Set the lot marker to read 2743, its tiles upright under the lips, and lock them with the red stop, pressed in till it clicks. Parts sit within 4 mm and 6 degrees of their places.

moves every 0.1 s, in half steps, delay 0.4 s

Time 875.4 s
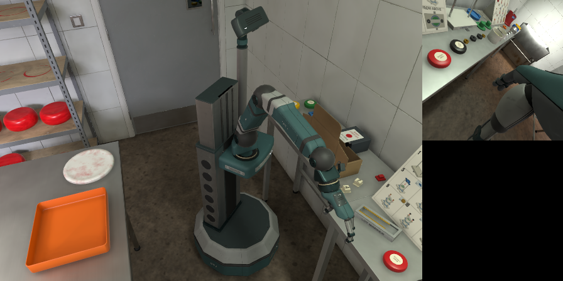C539 R589719396500600500536500407096t515488623i521606624m504606625e542658504

hold
Rm500498500
Ri498500500m500481499
Ri496500500m500456485
Ri495500500m501445462
Rm502460457
Ri498500500m502483469
Rm501496487
Rm500499494
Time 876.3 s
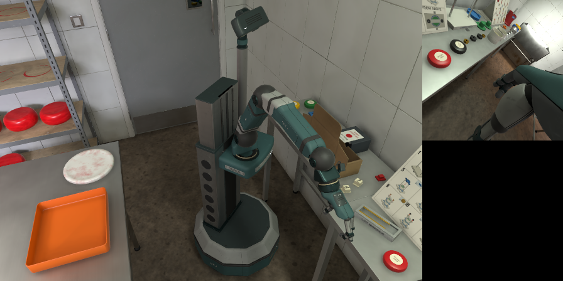C539 R589719396500600500536500407080t515488623i517606624m504561609e542658504

Rm500500496
B496500500
B485500500
B470500500
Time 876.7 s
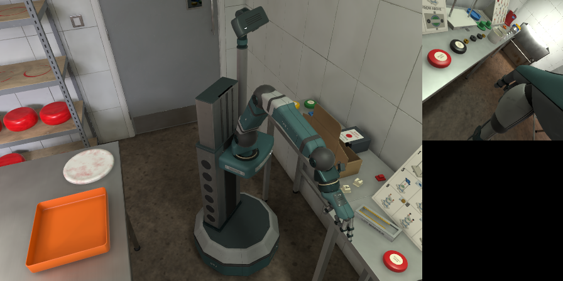C539 R589719396500600500536500407072t515488623i516605624m506544578e542658504

B456500500
B445500501
B439500501
B438500501
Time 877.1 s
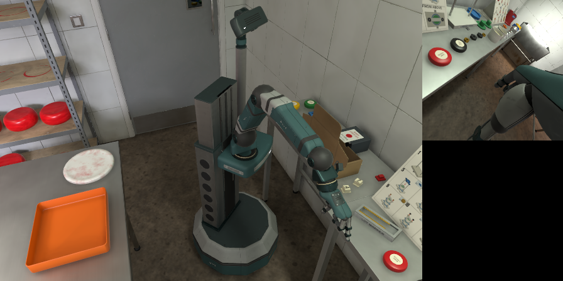C539 R584719399500600500536500407072t515488623i516606624m506544575e538658507

B442500500
B448500500
B459500500
B474500501
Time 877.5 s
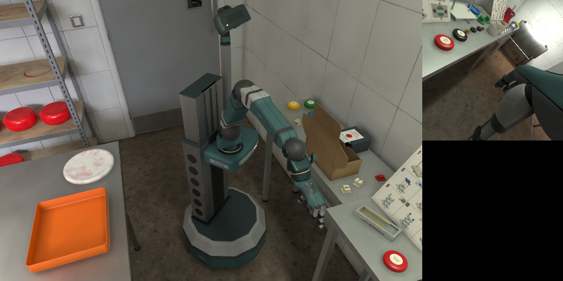C539 R565719413500600500536500407072t515488623i516605624m506544575e518658521

B489500500
hold
hold
hold
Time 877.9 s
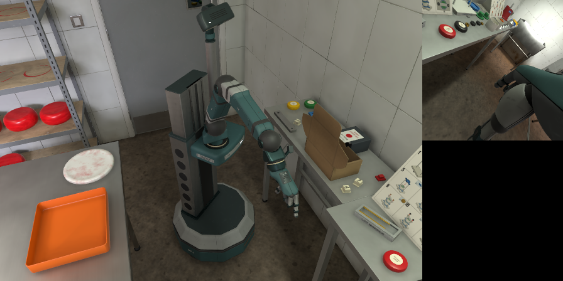C539 R550718423501600500537500407072t515488623i516605624m506544575e504658530

hold
hold
R507510541503490504500t500507502i500494502
R515520585504482510500t500512501i500489501
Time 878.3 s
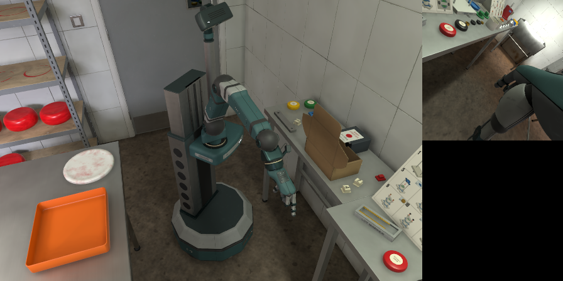C539 R550719423500600500537500407072t515488623i516605624m506544575e503658531

R519522608504476511500i500488501
R518522606506476511500t500511500i500489500
R518524604506474511500t500511500i500489500
R521524608506474511500t500512500i500488500
R521524610506474511500t500512500i500489500
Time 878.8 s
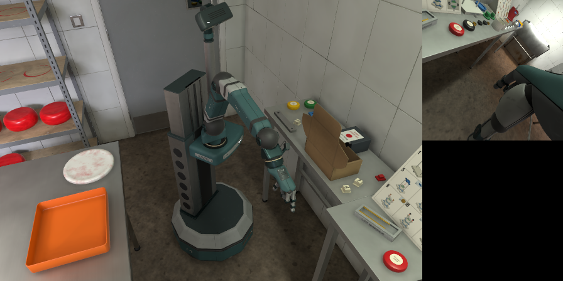C539 R552722434496600501544503410058t515497625i516596626m506544575e502654539

R521524608506472511500t500501500i500499500
R521524608506472509500t500504500i500495500m500500498
R521522610506472509500t500502500i500497500m500500499
R521522610506470509500
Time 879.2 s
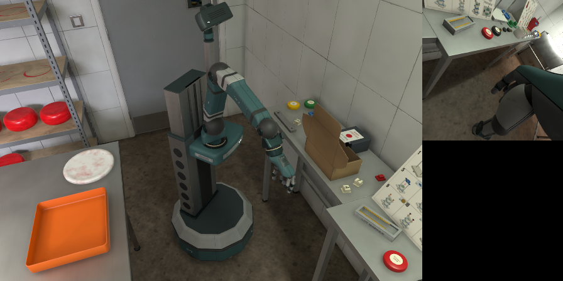C539 R555727456488599503559510420038t515510625i516582626m506544575e498651551

R521522610506470509500t500499500m500500501
R519522612506470509500t500505499i500494499m500500499
R519522612506468509500t500503500i499500500m500500501
R520522614506466509500t500504500i500497500m500499500
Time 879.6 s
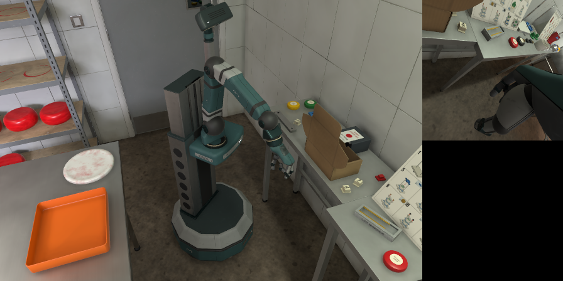C539 R558731477480598503573516433031t515515625i516577626m506544574e493649562

R520520614505466507500t500500501i500503500m500500501
R522518614503466508500t500499500
R522518614503464508500t500499500
R525516611503462506500
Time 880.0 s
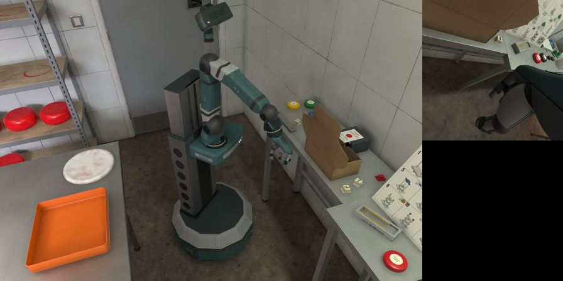C539 R560736499474597500585523452026t515518624i515574625m506544574e487649568

R527514609501462504500
R529512607500462502500
R531510606500462500500
R532508604500464498500
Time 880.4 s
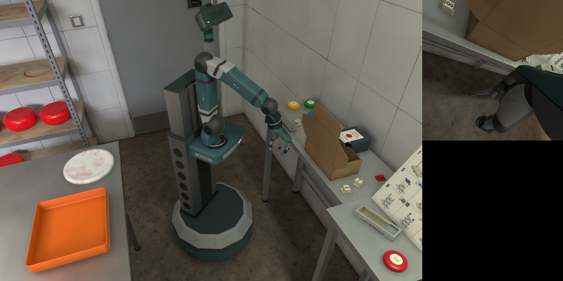C539 R563740521469595494592529475028t515517625i515576625m506544575e481649571

R532506602499464494500
R534504602499462492500
R538502601499462492500
R542500600498464490500
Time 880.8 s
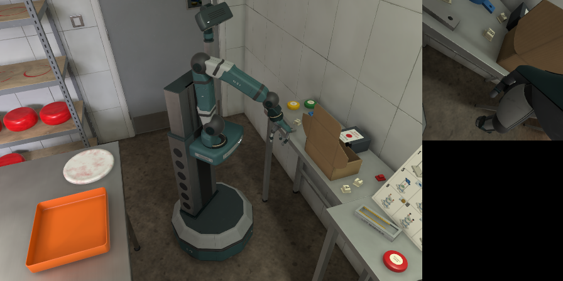C539 R568742540471594485595530500028t515517625i515577625m506544575e479649570

R544500602498464486500
R544500602499464484500
R548500603499466484500
R556502602499466482500
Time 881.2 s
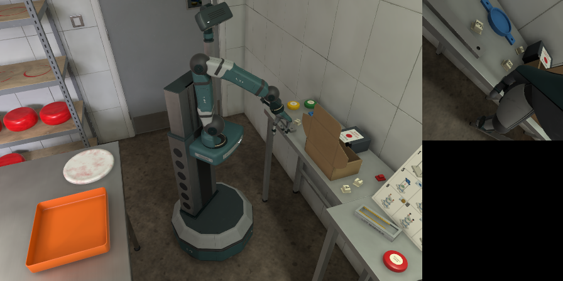C539 R575743558480595476593526525028t515517625i515577625m506544575e480649567

R561502597499468480500
R568504590498468476500
R573506581498472474500
R568508567498476474500
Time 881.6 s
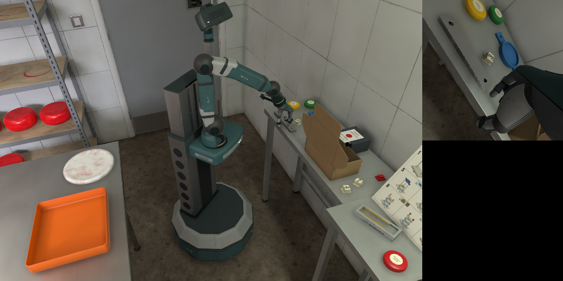C539 R585743576496596471587517547028t515517625i515577625m506544575e486649566

R557506551498482478500
R534504531500490486500
R515500514
hold
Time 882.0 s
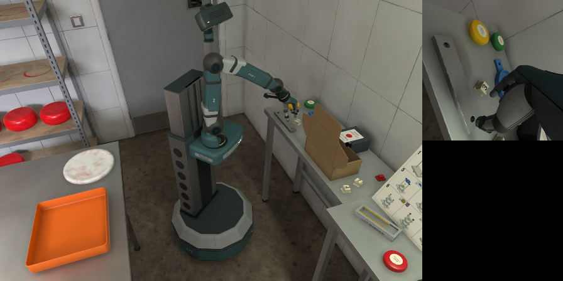C539 R600745592517594470577506564028t515517625i515577625m506544575e497649569

R500498502502500498500
R500500502
hold
R500504500t500506500i500496500
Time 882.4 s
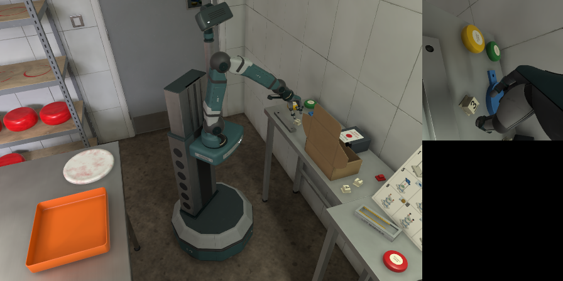C539 R606745597526592471573501568028t515517625i515577625m506544575e501650570

R498518500498498498500
R498536502498496498500i500496500
R498546502498496498500t500505500i500496500
R500544500t500505500i500496500
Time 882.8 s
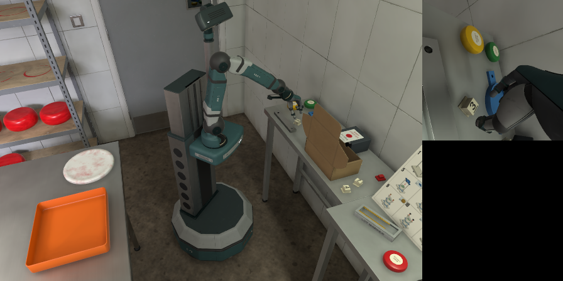C539 R606745598527592471573500568027t515517625i515576625m506544575e501650570

R498528500i500496500
R498512500t500505500i500496500
Rt500505500i500496500
Rt500505500i500496500
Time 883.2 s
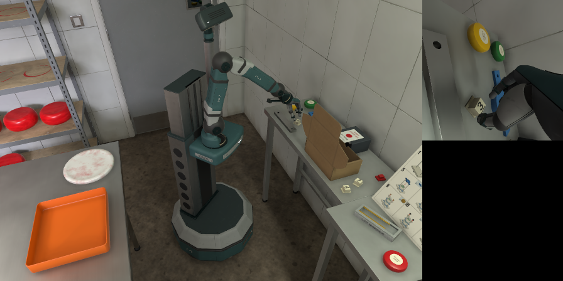C539 R606752598529591471571500570018t515524625i516571625m506544575e505650571

Rt500502499i500498499
Rt500506498i500494498m500500498
Rt501510496i501490497m500500497
Rt501511497i501489498m500500497
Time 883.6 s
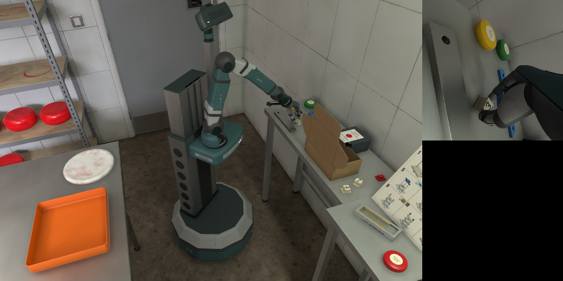C539 R606755598529591471571500570011t515529625i516568626m506544575e506651572

R500496498t500510497i501491498m500500497
R497474494t500507498i501492498m500500497
R487454486500502502500t500506499i501494499m500500497
R465454461499508506500t501505499m500500497
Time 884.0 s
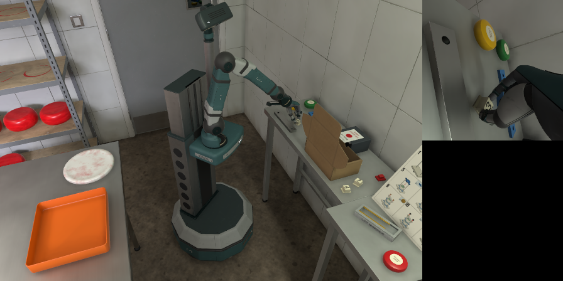C539 R606755598529591471571500570010t516530624i515567625m506544572e506651572

R442470435498514511500t500505499i500495499m500500497
R431484419498518513500i500495499m500500497
R430494411498520514500t500504499i500496499
R437498403498524514500i501496499
